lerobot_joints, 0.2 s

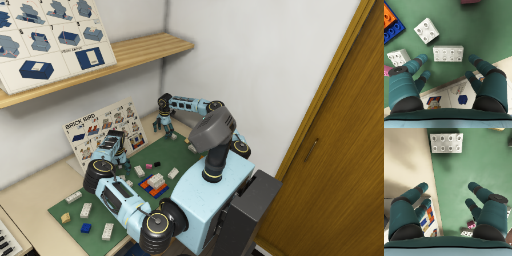R joints 99 42 -115 59 -74 78 15, 589 -361 90, 0 0 -100, -100 3 0, 72, tips 18 -44 131, 19 44 131, -19 44 131, -19 -44 131. L joints 94 3 -111 59 104 -75 -66, 545 5 58, 0 0 -100, 49 87 0, 73, tips 19 45 131, 19 -45 131, -19 -44 131, -19 44 131. Torso joints 657. Base. Camera -182 543 1027, 43 -68 -59, -78 -61 14
{"right_j1.pos": 99.4, "right_j2.pos": 42.3, "right_j3.pos": -115.3, "right_j4.pos": 58.8, "right_j5.pos": -74.1, "right_j6.pos": 77.8, "right_j7.pos": 14.8, "right_grip.pos": 64, "right_thumb_x.pos": 18.1, "right_thumb_y.pos": -43.8, "right_thumb_z.pos": 131.3, "right_index_x.pos": 18.6, "right_index_y.pos": 44.1, "right_index_z.pos": 130.8, "right_middle_x.pos": -18.6, "right_middle_y.pos": 43.9, "right_middle_z.pos": 131.0, "right_ring_x.pos": -18.6, "right_ring_y.pos": -43.7, "right_ring_z.pos": 131.5, "left_j1.pos": 94.1, "left_j2.pos": 3.3, "left_j3.pos": -110.9, "left_j4.pos": 59.5, "left_j5.pos": 104.3, "left_j6.pos": -74.6, "left_j7.pos": -65.9, "left_grip.pos": 66, "left_thumb_x.pos": 18.6, "left_thumb_y.pos": 44.7, "left_thumb_z.pos": 130.8, "left_index_x.pos": 18.6, "left_index_y.pos": -45.0, "left_index_z.pos": 131.2, "left_middle_x.pos": -18.6, "left_middle_y.pos": -44.1, "left_middle_z.pos": 131.3, "left_ring_x.pos": -18.6, "left_ring_y.pos": 44.1, "left_ring_z.pos": 131.2, "t1.pos": 657.2, "forward.pos": 0.0, "left.pos": 0.0, "turn_left.pos": 0.0}

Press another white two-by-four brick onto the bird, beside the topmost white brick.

{"right_j1.pos": 99.4, "right_j2.pos": 42.3, "right_j3.pos": -115.3, "right_j4.pos": 58.7, "right_j5.pos": -74.1, "right_j6.pos": 77.9, "right_j7.pos": 14.8, "right_grip.pos": 64, "right_thumb_x.pos": 18.2, "right_thumb_y.pos": -43.3, "right_thumb_z.pos": 131.2, "right_index_x.pos": 18.6, "right_index_y.pos": 44.0, "right_index_z.pos": 130.8, "right_middle_x.pos": -18.6, "right_middle_y.pos": 43.7, "right_middle_z.pos": 131.0, "right_ring_x.pos": -18.6, "right_ring_y.pos": -43.4, "right_ring_z.pos": 131.4, "left_j1.pos": 92.2, "left_j2.pos": 3.1, "left_j3.pos": -111.3, "left_j4.pos": 58.6, "left_j5.pos": 103.5, "left_j6.pos": -73.1, "left_j7.pos": -66.0, "left_grip.pos": 65, "left_thumb_x.pos": 18.5, "left_thumb_y.pos": 44.8, "left_thumb_z.pos": 130.8, "left_index_x.pos": 18.6, "left_index_y.pos": -44.1, "left_index_z.pos": 131.2, "left_middle_x.pos": -18.6, "left_middle_y.pos": -44.5, "left_middle_z.pos": 131.3, "left_ring_x.pos": -18.6, "left_ring_y.pos": 44.3, "left_ring_z.pos": 130.6, "t1.pos": 657.2, "forward.pos": 0.0, "left.pos": 0.0, "turn_left.pos": 0.0}
